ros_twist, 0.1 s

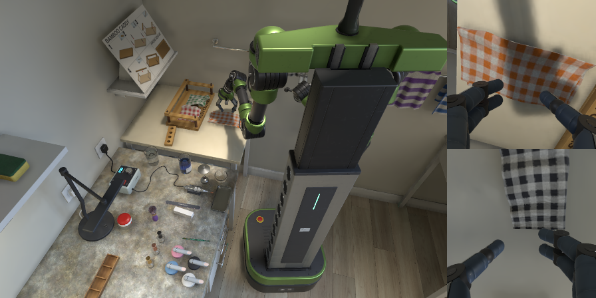R 502 -53 290, 96 -26 -11, 11 -3 99, 45, tips 0 -32 145, 12 31 147, -12 30 147. L 535 346 83, 5 -9 -100, 10 99 -8, 48, tips 0 33 146, 12 -32 147, -12 -32 147. Base. Camera -855 403 1219, 68 -2 -73, -2 -100 0

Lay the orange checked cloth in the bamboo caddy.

right_twist: {linear: {x: 0.000, y: 0.000, z: 0.000}, angular: {x: 0.00, y: 0.00, z: 0.00}}
right_gripper: {position: 0.046}
right_thumb: {thumb_x: 0.000, thumb_y: 0.000, thumb_z: 0.000}
right_index: {index_x: 0.000, index_y: 0.000, index_z: 0.000}
right_middle: {middle_x: 0.000, middle_y: 0.000, middle_z: 0.000}
left_twist: {linear: {x: 0.011, y: -0.029, z: 0.003}, angular: {x: 0.18, y: 0.14, z: -0.31}}
left_gripper: {position: 0.049}
left_thumb: {thumb_x: 0.000, thumb_y: 0.000, thumb_z: 0.000}
left_index: {index_x: 0.000, index_y: 0.000, index_z: 0.000}
left_middle: {middle_x: 0.000, middle_y: 0.000, middle_z: 0.000}
cmd_vel: {linear: {x: 0.000, y: 0.000}, angular: {z: 0.00}}
